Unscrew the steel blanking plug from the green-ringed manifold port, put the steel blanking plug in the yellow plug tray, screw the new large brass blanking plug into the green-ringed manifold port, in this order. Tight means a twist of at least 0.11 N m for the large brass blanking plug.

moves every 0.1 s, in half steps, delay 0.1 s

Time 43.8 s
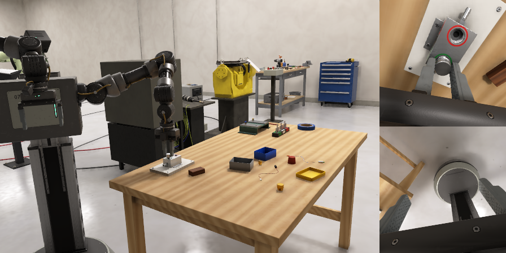C513 R367563530500600500404500472110e303480546 L471623613500600500595500469025e471516662

L500498500500388500500
L500498500500388500500
L500498500500388500500
L500498500500388500500
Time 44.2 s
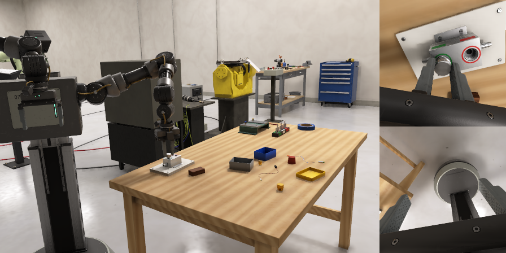C513 R367563530500600500404500472110e303480546 L471623613500600500592500539025e471517662

L500498500498388501500
L500498500498388501500
L500498500500388500500
L500498500498388501500
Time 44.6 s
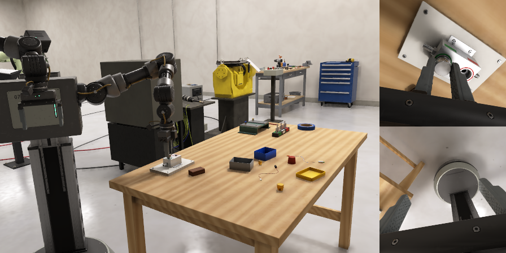C513 R367563530500600500404500472110e303480546 L471623613500600500522500597025e471518663

L500498500498390501500
L500498500500388500500
L500498500500388500500
L500498500500388500500
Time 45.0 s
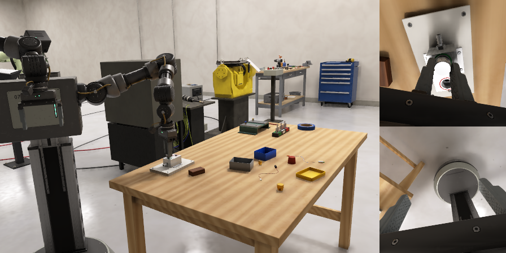C513 R367563530500600500404500472110e303480546 L471623613500600500444500583025e471518663

L500498500500388500500
L500498500500388500500
L500496500500388500500
L500496500500388500500
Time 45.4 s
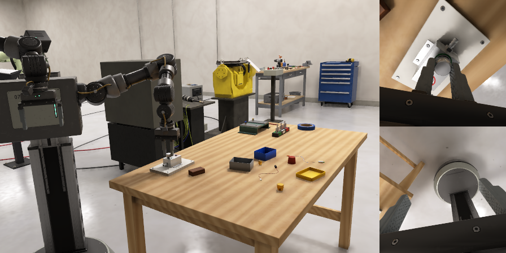C513 R367563530500600500404500472110e303480546 L471623613500600500401500514025e471519663

L500494500500388500500
L498494501500388500500
L498494501500396500500
L500498500498434501500
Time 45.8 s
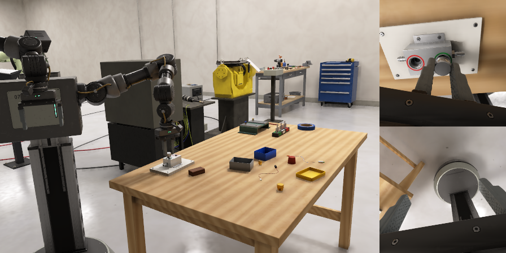C513 R367563530500600500404500472110e303480546 L471622613500600500417500445025e471519664

L499498498
L499498498500496500500
hold
hold
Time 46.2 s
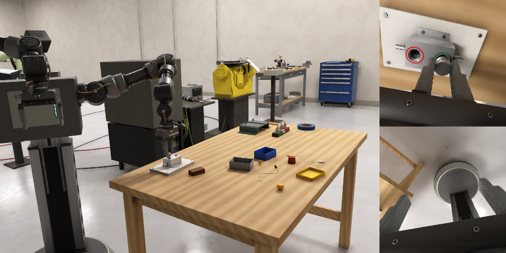C513 R367563530500600500404500472110e303480546 L471621613500600500436500423025e471519664

L500488500
L498474501
L498466501
L498466501
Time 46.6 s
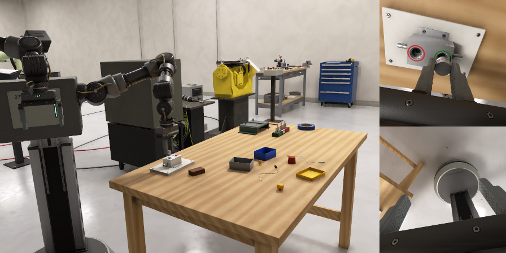C513 R367563530500600500404500472110e303480546 L471618613500600500436500423025e470517665

L500478500
L500492500
hold
hold
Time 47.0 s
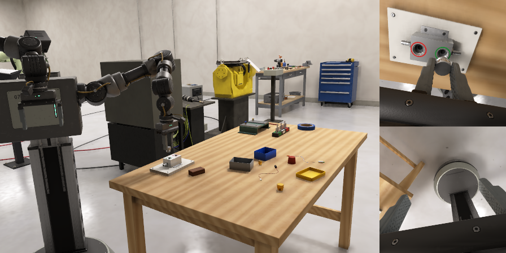C513 R367563530500600500404500472110e303480546 L471614613500600500436500423025e469514666

hold
B507500499
B519500498
B532500497
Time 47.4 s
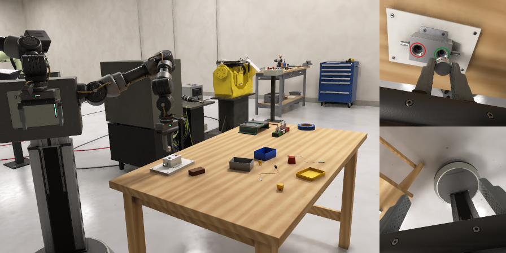C513 R367563529500600500404500472110e303480545 L471614611500600500436500423025e469514665

B543500496
B552500494
B558500493
B563499493
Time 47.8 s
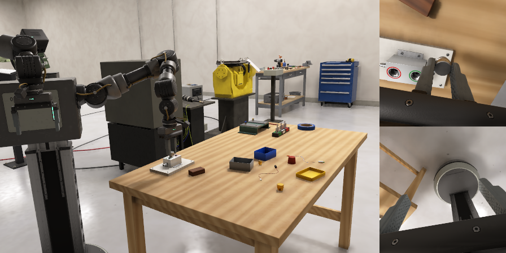C513 R371563509500600500404500473110e307480529 L477614590500600500435500424025e474514646

B563499493
B562500494
B556500496
B548500495
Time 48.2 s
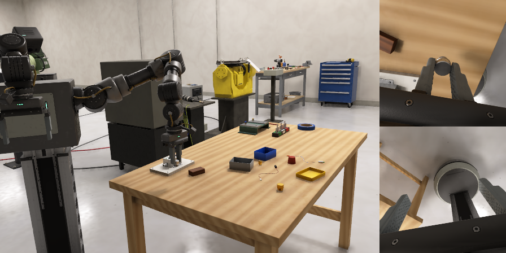C513 R376564481500600501403500475110e312480503 L483614561500600501434500425025e482514617

B538500495
B526500497
B513500498
B507500503
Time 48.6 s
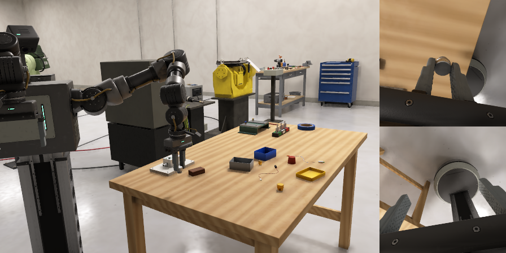C513 R379564466500600501403500476110e315480487 L487615544500600501433500426025e486515599

B511500512
B521500523
L502502496 B532501532
B541501541
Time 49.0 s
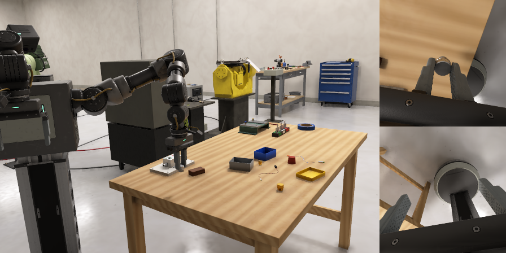C513 R384563464500600500404500472110e319480481 L489614546500600500436500423025e487514598

R505504494 B549502548
L501498502 B556503555
R501498504 L501498504 B562504562
B566504565
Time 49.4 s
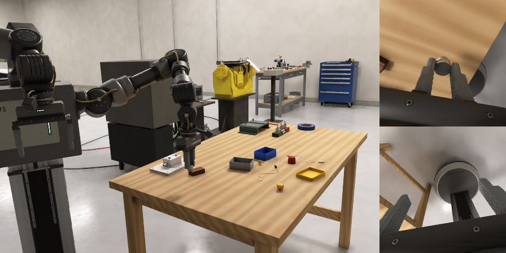C513 R408563451500600500409500458110e339480461 L498614549500600500449500414025e488514600

B568504566
B568504566
L499500503 B568504567
B565504564
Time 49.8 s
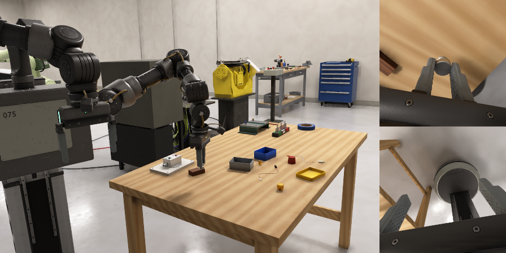C513 R440563440500600500420500440110e371480436 L509614554500600500467500406025e489514603

B560504559
B554503553
L498498500 B547503545
B539502537
